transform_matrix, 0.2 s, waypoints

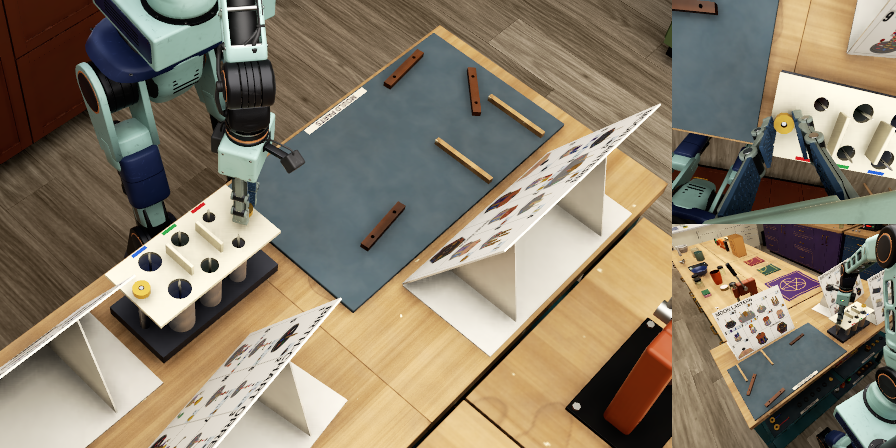R 470 -175 143, 0 0 -100, 59 -81 0, 27. Base. Camera 1296 -801 1539, -41 42 -81, 62 78 9
matrix: 0.808 0.589 0.000 0.470 0.589 -0.808 0.002 -0.175 0.001 -0.002 -1.000 0.143; gripper: 0.027
base: 0.000 0.000 0.000

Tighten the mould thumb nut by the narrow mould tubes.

matrix: 0.988 0.152 -0.003 0.470 0.152 -0.988 0.000 -0.174 -0.003 0.000 -1.000 0.143; gripper: 0.019
